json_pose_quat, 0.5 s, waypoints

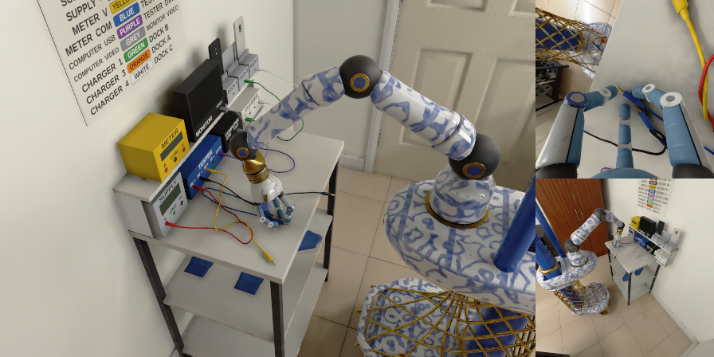R 500 148 844, -38 1 -93, 93 -5 -38, 25, tips 0 -21 147, 18 11 147, -18 10 147. Base. Camera 180 912 1749, 31 -67 -67, -92 -38 -4
{"arm": {"position": [0.500, 0.148, 0.844], "rotation": [0.135, -0.710, -0.677, 0.137], "gripper": 0.025, "thumb": [0.000, -0.021, 0.147], "index": [0.018, 0.011, 0.147], "middle": [-0.018, 0.010, 0.147]}, "base": [0.000, 0.000, 0.000]}

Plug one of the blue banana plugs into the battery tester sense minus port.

{"arm": {"position": [0.498, 0.149, 0.836], "rotation": [0.135, -0.711, -0.677, 0.135], "gripper": 0.019, "thumb": [0.000, -0.015, 0.147], "index": [0.014, 0.008, 0.147], "middle": [-0.014, 0.008, 0.147]}}
